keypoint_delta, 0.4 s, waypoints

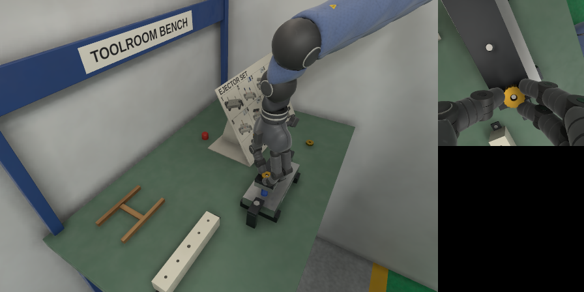R 125 513 515, 1 100 -1, 50 -1 -86, 16, tips 0 -19 175, 15 19 178, -15 19 178. Base. Camera 655, -1 63 78, 100 1 0

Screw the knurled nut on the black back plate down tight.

R503499501523501491477501511t500516493i500486495m500485494 B500500500
